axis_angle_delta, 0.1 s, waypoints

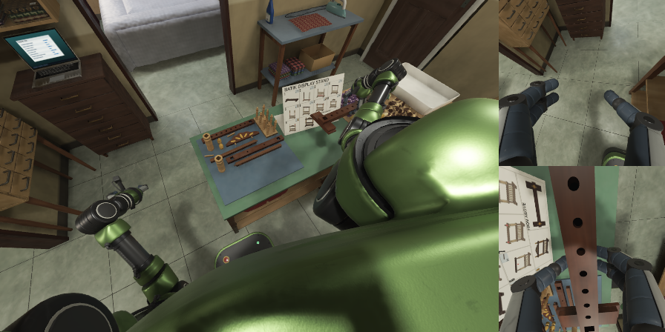R 482 -801 270, -4 0 -100, -100 -2 4, 33, tips 0 -25 144, 12 25 146, -12 25 146. L 523 314 237, 65 33 -68, 16 -94 -30, 67, tips 0 42 146, 12 -42 147, -12 -42 147. Base. Head -26 61. Camera 93 -32 890, 43 -21 -88, -43 -90 0

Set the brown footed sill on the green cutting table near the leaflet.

right position: 0.0 0.1 -4.4; gripper: 1.9; thumb: 0.0 3.2 -1.4; index: 0.0 -2.9 -1.2; middle: 0.0 -2.9 -1.2
left position: 0.0 0.1 -4.5; rotation: -0.94 -0.33 0.01 0.1; gripper: 6.7; thumb: 0.0 0.0 0.0; index: 0.0 0.0 0.0; middle: 0.0 0.0 0.0
base: 0.0 0.0 0.0
head: 0.1 0.0
